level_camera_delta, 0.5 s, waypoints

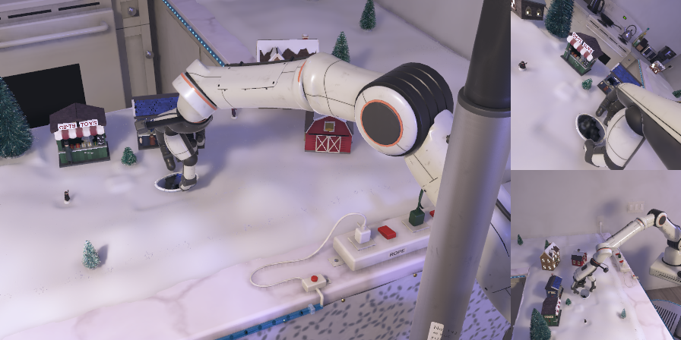R -163 805 1107, 2 100 -3, -43 4 90, 38, tips 21 25 168, 21 108 169, 9 62 106, -14 57 94, -31 56 85. Camera 824, 0 58 81, 100 0 0

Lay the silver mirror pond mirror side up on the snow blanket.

R500514500499500501501t500499499i500501499m500500500r500500501l501500500
